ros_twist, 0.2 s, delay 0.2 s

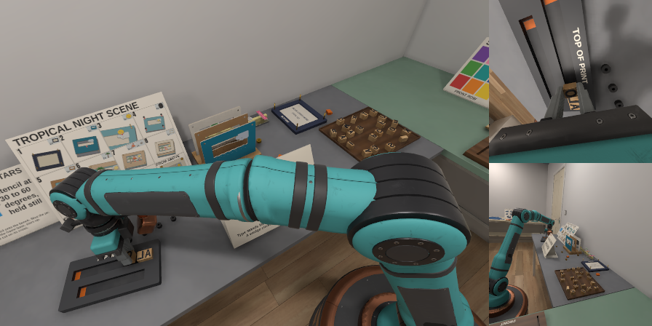R 646 561 46, -16 6 -98, 92 -36 -18, 24. Base. Camera 253 432 632, 57 -37 -73, -59 -80 -6

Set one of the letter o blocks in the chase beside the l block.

twist: {linear: {x: -0.008, y: -0.005, z: -0.011}, angular: {x: -0.10, y: -0.26, z: 0.00}}
gripper: {position: 0.000}
cmd_vel: {linear: {x: 0.000, y: 0.000}, angular: {z: 0.01}}
